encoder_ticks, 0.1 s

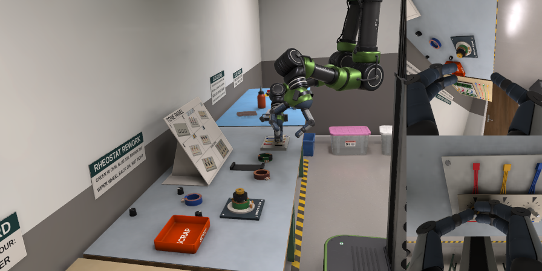R joints -26 7 70 41 -68 97, 443 31 27, 0 1 -100, 10 -99 -1, 0, tips 0 -9 128, 12 9 131, -12 9 130. L joints 42 -3 115 -37 -106 -56, 345 558 229, 31 39 -87, -94 24 -23, 56, tips 0 37 134, 12 -36 136, -12 -36 136. Torso joints 836. Base. Camera 213 1723 572, 32 -91 -28, -95 -31 -9
1753,2129,2850,2516,1279,3156,0,0,-9,128,12,9,131,-12,9,130,2521,2010,3352,1624,846,1416,56,0,37,134,12,-36,136,-12,-36,136,836,0,0,2048

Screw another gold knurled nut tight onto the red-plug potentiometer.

1749,2119,2858,2509,1318,3204,0,0,-7,127,12,7,129,-12,7,129,2521,2010,3352,1624,846,1416,55,0,36,134,12,-36,136,-12,-36,136,836,0,0,2048
